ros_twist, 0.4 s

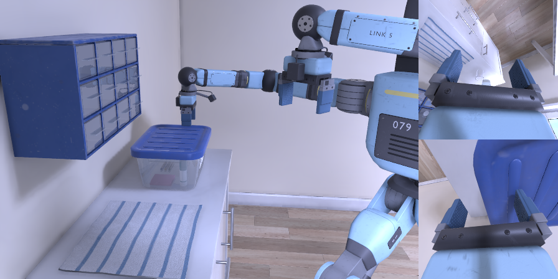R 428 -774 174, 0 1 -100, 70 71 1, 94. L 581 -102 378, 0 0 -100, 0 100 0, 94. Camera 1261 407 557, -59 -74 -31, -78 62 0

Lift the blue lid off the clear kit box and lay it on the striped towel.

right_twist: {linear: {x: 0.002, y: -0.001, z: -0.001}, angular: {x: -0.01, y: 0.01, z: -0.02}}
right_gripper: {position: 0.054}
left_twist: {linear: {x: 0.000, y: 0.000, z: 0.000}, angular: {x: 0.00, y: 0.00, z: 0.00}}
left_gripper: {position: 0.094}
